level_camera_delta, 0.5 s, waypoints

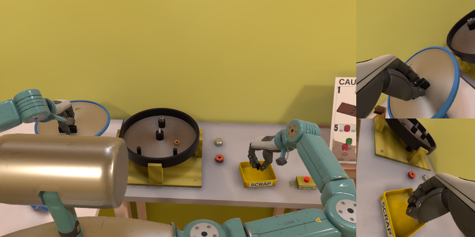R 250 816 786, 0 100 0, -67 0 75, 7, tips 15 35 124, 24 57 125, 7 57 125. L -346 687 826, 1 99 14, -6 14 -99, 8, tips 15 -37 125, 21 -60 127, 4 -60 126. Base. Camera 861, -1 62 78, 100 1 0

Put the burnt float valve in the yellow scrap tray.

R498529501500500500493t501513496i499494498m499494498 L500499500500500500492t500474489i499512496m501515493 B500500500
